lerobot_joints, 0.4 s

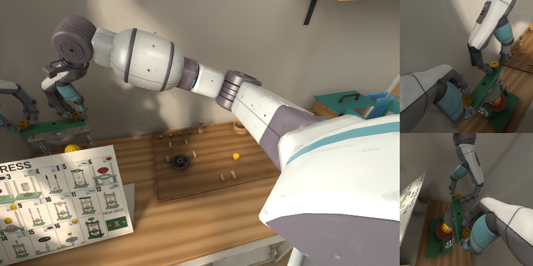R joints 93 47 -53 102 62 -80 25, 796 -195 300, 0 -2 -100, 93 37 -1, 34, tips 21 32 153, 34 86 155, 9 87 154. L joints 100 15 -55 69 72 -77 -14, 884 -73 302, -1 1 -100, -51 86 1, 37, tips 22 -28 153, 33 -86 154, 9 -85 154. Torso joints 454. Base. Head -52 42. Camera 180 -66 639, 46 -59 -66, -79 -62 0
{"right_j1.pos": 93.0, "right_j2.pos": 46.5, "right_j3.pos": -53.0, "right_j4.pos": 102.5, "right_j5.pos": 61.7, "right_j6.pos": -79.6, "right_j7.pos": 25.0, "right_grip.pos": 29, "right_thumb_x.pos": 20.8, "right_thumb_y.pos": 31.7, "right_thumb_z.pos": 152.6, "right_index_x.pos": 34.2, "right_index_y.pos": 85.8, "right_index_z.pos": 154.9, "right_middle_x.pos": 8.6, "right_middle_y.pos": 87.0, "right_middle_z.pos": 154.1, "left_j1.pos": 100.5, "left_j2.pos": 14.6, "left_j3.pos": -54.9, "left_j4.pos": 69.3, "left_j5.pos": 72.0, "left_j6.pos": -76.8, "left_j7.pos": -13.6, "left_grip.pos": 31, "left_thumb_x.pos": 22.1, "left_thumb_y.pos": -28.5, "left_thumb_z.pos": 152.8, "left_index_x.pos": 33.3, "left_index_y.pos": -86.3, "left_index_z.pos": 154.1, "left_middle_x.pos": 8.6, "left_middle_y.pos": -84.9, "left_middle_z.pos": 154.0, "t1.pos": 454.3, "forward.pos": 0.0, "left.pos": 0.0, "turn_left.pos": 0.0, "pan.pos": -52.0, "tilt.pos": 41.6}

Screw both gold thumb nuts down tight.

{"right_j1.pos": 93.5, "right_j2.pos": 44.1, "right_j3.pos": -50.1, "right_j4.pos": 89.6, "right_j5.pos": 88.3, "right_j6.pos": -79.4, "right_j7.pos": -24.1, "right_grip.pos": 28, "right_thumb_x.pos": 21.7, "right_thumb_y.pos": 30.7, "right_thumb_z.pos": 153.6, "right_index_x.pos": 33.4, "right_index_y.pos": 84.0, "right_index_z.pos": 154.9, "right_middle_x.pos": 8.6, "right_middle_y.pos": 84.1, "right_middle_z.pos": 154.9, "left_j1.pos": 96.2, "left_j2.pos": 12.8, "left_j3.pos": -52.5, "left_j4.pos": 79.9, "left_j5.pos": 41.9, "left_j6.pos": -85.7, "left_j7.pos": 31.6, "left_grip.pos": 28, "left_thumb_x.pos": 21.8, "left_thumb_y.pos": -32.5, "left_thumb_z.pos": 153.3, "left_index_x.pos": 33.4, "left_index_y.pos": -86.2, "left_index_z.pos": 154.4, "left_middle_x.pos": 8.8, "left_middle_y.pos": -85.2, "left_middle_z.pos": 153.8, "t1.pos": 453.9, "forward.pos": -0.1, "left.pos": -0.1, "turn_left.pos": 0.0, "pan.pos": -52.0, "tilt.pos": 41.6}
